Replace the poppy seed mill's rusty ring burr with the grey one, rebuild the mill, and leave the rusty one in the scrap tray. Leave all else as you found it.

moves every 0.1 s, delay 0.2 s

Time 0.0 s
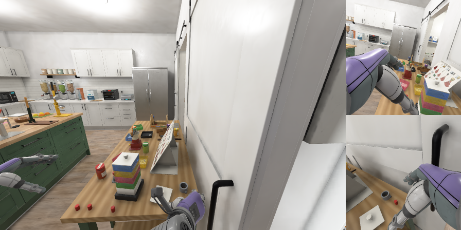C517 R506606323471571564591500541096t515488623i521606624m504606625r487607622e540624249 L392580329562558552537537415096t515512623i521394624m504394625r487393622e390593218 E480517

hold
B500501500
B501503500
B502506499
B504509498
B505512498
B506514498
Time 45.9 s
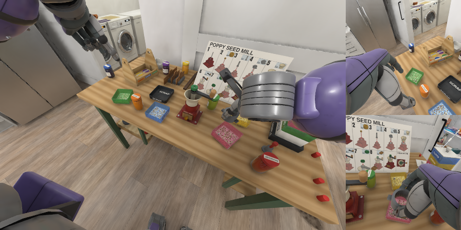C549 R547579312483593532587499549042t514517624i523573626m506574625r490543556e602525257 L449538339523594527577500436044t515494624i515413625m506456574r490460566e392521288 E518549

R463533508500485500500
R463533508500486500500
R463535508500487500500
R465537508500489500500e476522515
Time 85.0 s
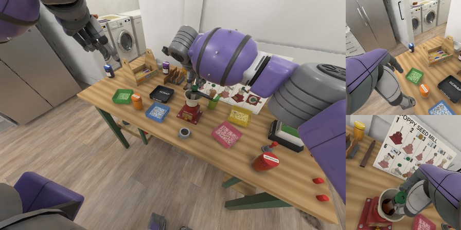C549 R523580354500600500574500567034t517525624i522573629m505574626r490540559e558535283 L449538339523594527577500436044t515494624i515413625m506456574r490460566e392521288 E518549

Ri500499497
hold
Rt500502500i500497498
Ri500497499
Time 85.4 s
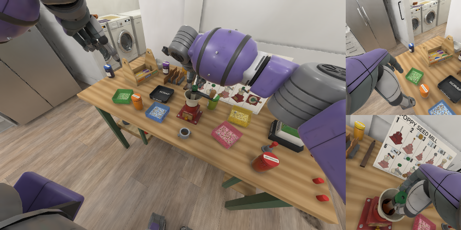C549 R523580354500600500574500567033t517525623i522571627m505574626r490540559e558535283 L449538339523594527577500436044t515494624i515413625m506456574r490460566e392521288 E518549

Rt500503500i500496499
Ri500496499
Ri500496498
Ri500496498
Rt500503499i500496498
Ri500495499
hold
Ri500495499
Rt500504499i500495499
Ri500494499
hold
Rt500505499
Ri499494498
Ri499493498
hold
Rt500506499i499493498
hold
Ri499492498
hold
Rt500507498
Ri500492497
Ri500491497
hold
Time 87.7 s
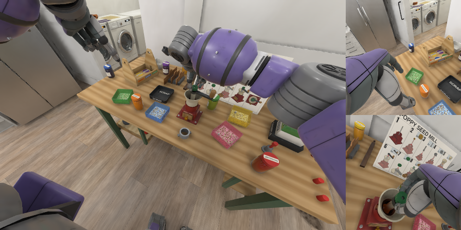C549 R523580354500600500574500567029t517526623i522566624m505574626r490540559e558535283 L449538339523594527577500436044t515494624i515413625m506456574r490460566e392521288 E518549

Rt500507498i499491497
Rt500508498
hold
Ri499490497
hold
hold
Rt501509498
hold
hold
Ri499489497
hold
Rt501510498
hold
Ri499488497
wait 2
Ri499488496
hold
Rt501511498
Ri499488496
hold
Ri499487495
Rt498479501i502524500m501512500r500499506
Rt497469500i503534499m501518500
Rt498462498i503541498m501521500r500500505
Rt500478498i501522499m501519500
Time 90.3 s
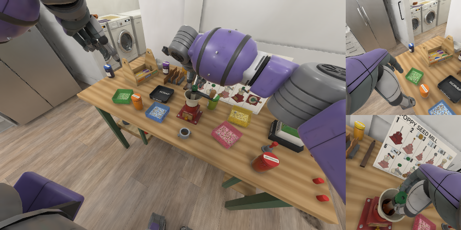C549 R523580354500600500574500567059t515510625i523584625m506584626r490539564e558535283 L449538339523594527577500436044t515494624i515413625m506456574r490460566e392521288 E518549

Rt501489498i499506500m500516499r500501501
Rt500497500i499500501
Rt500499500
Rm500501500
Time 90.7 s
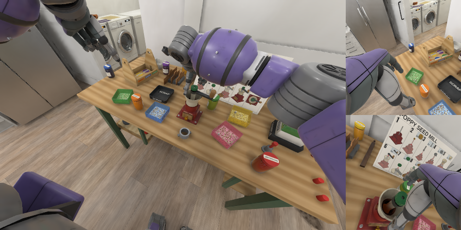C549 R523580354500600500574500567096t515488623i524604625m506604625r490540566e558535283 L449538339523594527577500436044t515494624i515413625m506456574r490460566e392521288 E518549

hold
Rt500507501i500499500m500497500
Rt500513501i500493500m500492500
Rt500516501i500489500m500488500
Rt500514500m500487500
Rt500514500i500491499m500488500
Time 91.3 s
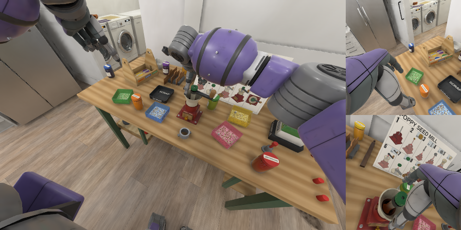C549 R523580354500600500574500567093t515494624i524601626m506603625r490540566e558535283 L449538339523594527577500436044t515494624i515413625m506456574r490460566e392521288 E518549

Rt500506500i500488500m500488500
Rt500505500i500488500m500489500
Rt500504500i500494500m500495500
Rt500501500i500499500m501500500
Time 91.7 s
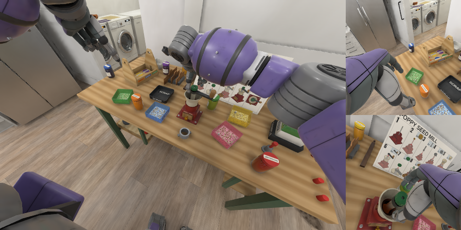C549 R523580354500600500574500567061t515511624i524587625m506587625r490540566e558535283 L449538339523594527577500436044t515494624i515413625m506456574r490460566e392521288 E518549

Rt501514499i500494500m500494499r500500499
Rt500500501i500499500m500499500r499500500
Rt500513498i500492499m500493499r500500499
Rt499495500i500502500m500501500r500500501
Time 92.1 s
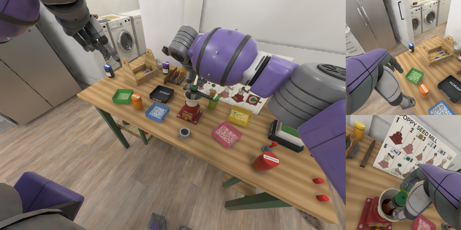C549 R523580354500600500574500567051t515515624i524579625m506581625r490540566e558535283 L449538339523594527577500436044t515494624i515413625m506456574r490460566e392521288 E518549

hold
Rm500503501
hold
hold
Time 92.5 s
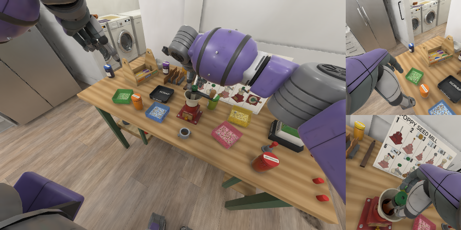C549 R523580354500600500574500567046t515517624i524578625m506578625r490540566e558535283 L449538339523594527577500436044t515494624i515413625m506456574r490460566e392521288 E518549

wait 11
R499499500t500505500i500496500m500495500
Ri500495500
Rt500505500i500495500m500495500
Rt500504500i500495500m500495500
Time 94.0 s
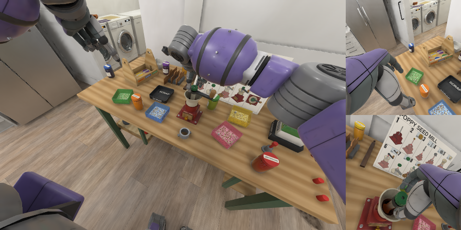C549 R523580354500600500574500567046t515517624i524577625m506577625r490540566e558535283 L449538339523594527577500436044t515494624i515413625m506456574r490460566e392521288 E518549

Rt500503500i500495500m500495500
Rt500503500i500495500m500495500
Rt500503500i500495500m500495500
Rt500504500i500495500m500495500
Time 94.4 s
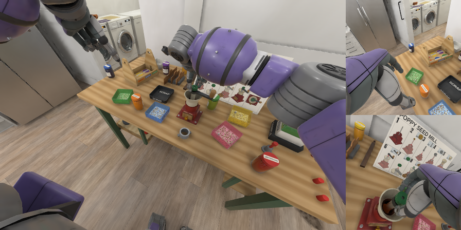C549 R523580354500600500574500567034t515522624i524570625m506570625r490540566e558535283 L449538339523594527577500436044t515494624i515413625m506456574r490460566e392521288 E518549

Rt500504500i500495500m500495500
R500500500t500504500i500500499m500500499
Ri500498500m500497499
Rt502519495i499490497m500490496r500500498
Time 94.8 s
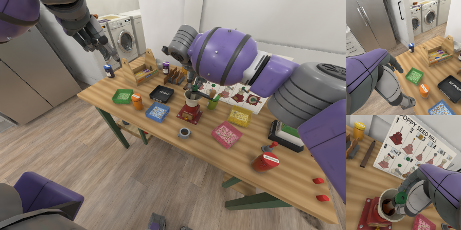C549 R523580354500600500574500567028t515525624i524567625m506568625r490540566e558535283 L449538339523594527577500436044t515494624i515413625m506456574r490460566e392521288 E518549

Rt504533487i498482494m499482492r500500497
Rt504539482i497479492m499479490
Rt503533487i497483494m499482493r500500497
Rt502529489i497484495m500484494r500500497
Rt503533487i497482494m500482493
Rt503533486r500500497
Rt502532487
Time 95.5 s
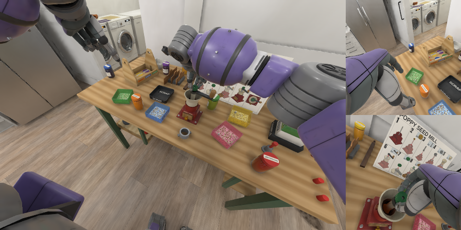C549 R523580354500600500574500567023t516527624i524565625m506566625r490540562e558535283 L449538339523594527577500436044t515494624i515413625m506456574r490460566e392521288 E518549

Rt502529489i497484495m499483493r500501497
Rt503533486i497482494m498482492r500501497
Rt503537484i497480493m498480491
Rt502532487i497483494m499482493r500501498
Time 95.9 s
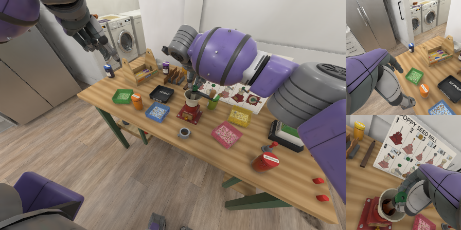C549 R523580354500600500574500567023t516527624i524565625m507566625r490541559e558535283 L449538339523594527577500436044t515494624i515413625m506456574r490460566e392521288 E518549

R500500500t502527490i497485495m500485494
Rt502531487i497483494m500483493r500501499
Rt502530488i498484494m499483493
Rt502528490i498485495m499485494r500501500
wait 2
R500500500500490500500
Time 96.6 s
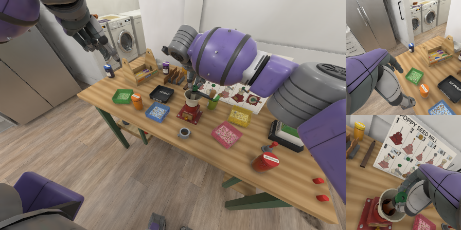C549 R523580354500600500574500567023t515527624i524565625m505566625r490543556e558535283 L449538339523594527577500436044t515494624i515413625m506456574r490460566e392521288 E518549

R500500500500479500500
R501500500500468501500t501530488i498484494m501484493
R500500500500461501500t500534486i498482494m501483493e535501489
R500500500500457501500t497537483i498480492m500483492
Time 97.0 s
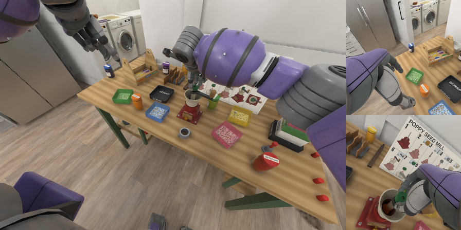C549 R523580354500600500559500581023t518527624i523565625m505565625r490543556e562535282 L449538339523594527577500436044t515494624i515413625m506456574r490460566e392521288 E518549

R498500501500456501500t496539482i497479492m500484492
R497500501500456500500t493539482m500485493
R498499501500459500500t492538482e517502491
R499499501501473501500
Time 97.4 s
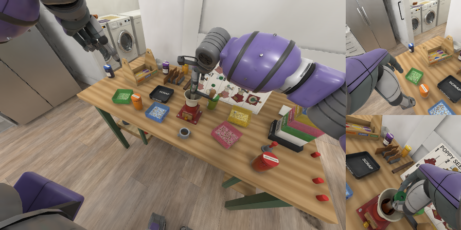C549 R523580354500600500502500600021t523528624i523565625m505562624r490543556e576537277 L449538339523594527577500436044t515494624i515413625m506456574r490460566e391521288 E518549

hold
Rm501482491
hold
R501500502t500531488i499485495m500486494
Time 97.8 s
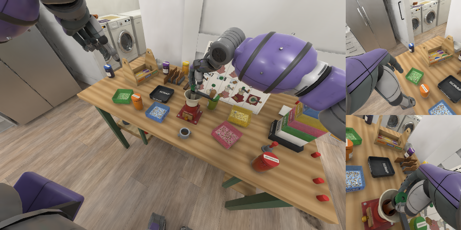C549 R523579354499600500470499595023t514527624i523564625m505564625r490543556e581538275 L449538339523594527577500436044t515494624i515413625m506456574r490460566e392521288 E518549

R500499504499500499500t500511497i499495498m499495498
R499499506t501500500i499501500m499500500
R498499509t501500500i499503500m500501500
R498499511t501501499i500504500m500503500
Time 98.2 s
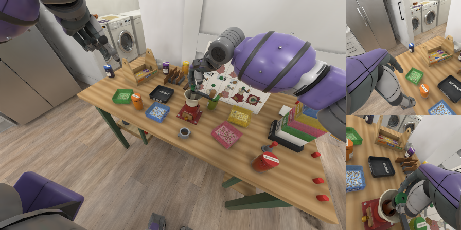C549 R522579354500600500470500595025t513524624i524563625m505564625r490543556e580538275 L449538339523594527577500436044t515494624i515413625m506456574r490460566e392521288 E518549

R498500512500501500500t500504499i500504500m500504500
R498500512t500505499i500506500m500506500r500499502
R503500512t500505499i500511500m500511500r500499505
R508500512t500504499i500515500m501514500r500497507
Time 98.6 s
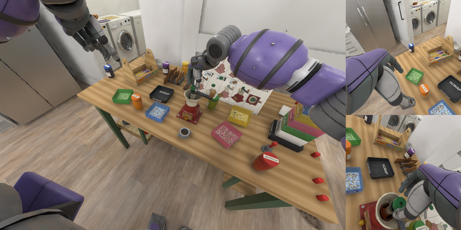C549 R521579358500600499470501595042t515510625i523567625m505567625r490543556e577537277 L449538339523594527577500436044t515494624i515413625m506456574r490460566e392521289 E518549

R508500514t499508499i500511500r500498507
R504500515t498511500
R497500514t500513500r500500503
R491499511t503513500
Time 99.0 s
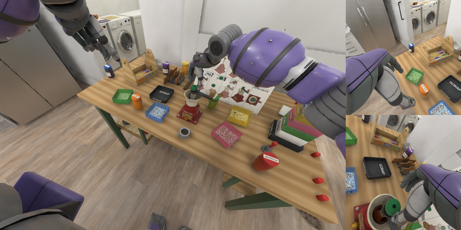C549 R524579362500600500470500595063t513504624i523582625m506581625r490540564e575537278 L449538339523594527577500436044t515494624i515413625m506456574r490460566e391521289 E518549

R487499507t505512500
R485500502t506507500
R484500497t509504500
R486500492t510499501
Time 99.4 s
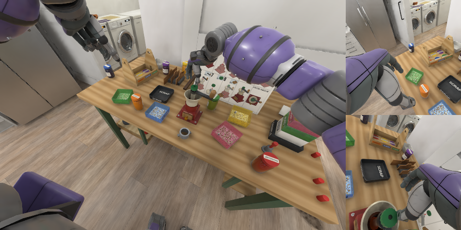C549 R521579366500600500469500595051t508516623i523582625m506582625r490540566e570537280 L449538339523594527577500436044t515494624i515413625m506456574r490460566e392521288 E518549

R491501488t508494501
R498501487t504492501
R504500489t501492501
R508500491t499492501e513497495
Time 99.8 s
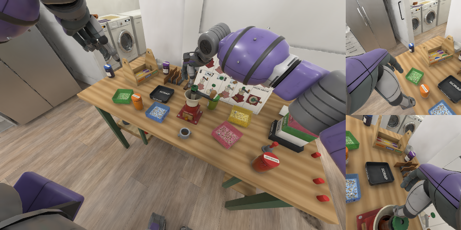C549 R516579362500600500470500595049t519519624i523582625m506582625r490540566e569537280 L449538339523594527577500436044t515494624i515413625m506456574r490460566e392521288 E518549

R512501494t496492500
R515500498t494494500
R516500504t492495500
R515500509t490498500
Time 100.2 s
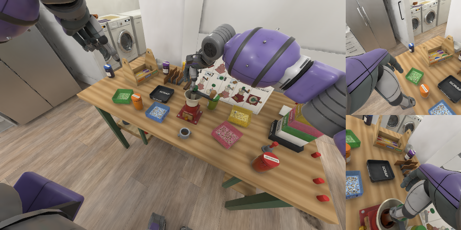C549 R519579359500600500470500595056t523511624i523582625m506582625r490540566e574536278 L449538339523594527577500436044t515494624i515413625m506456574r490460566e392521288 E518549

R511500512t489504500
R506500514t489509500
R498500514t493512500
R491500511t498512500
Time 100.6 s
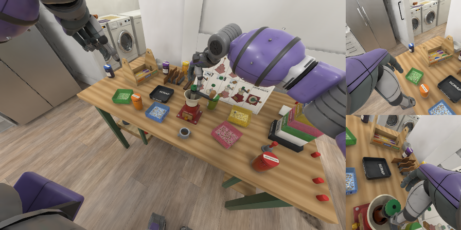C549 R524579362500600499470501596066t514501624i523582625m506582625r490540566e575537278 L449538339523594527577500436044t515494624i515413625m506456574r490460566e391521288 E518549

R487499506t502510500
R485499502t506509500
R484499498t509506500
R485500493t512501501
